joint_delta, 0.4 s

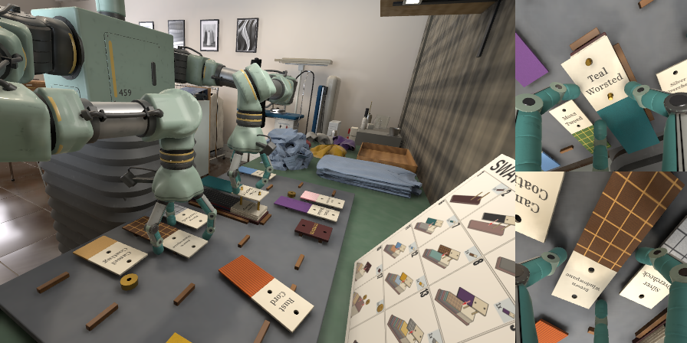R joints 73 40 -90 125 -141 107 140, 383 -158 30, 0 0 -100, 0 100 0, 92, tips 0 -54 147, 47 27 147, -47 27 147. L joints 82 19 -88 108 -134 112 -37, 431 26 91, 0 0 -100, 0 -100 0, 59, tips 0 40 146, 31 -19 145, -31 -19 146. Torso joints 347. Base. Camera 693 -482 330, -39 86 -34, 90 44 8

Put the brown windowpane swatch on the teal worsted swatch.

R500500500500500500500501t500500500i500500500m500500500 L485501491496489487503496t500498500i499502500m500501500 B500500500
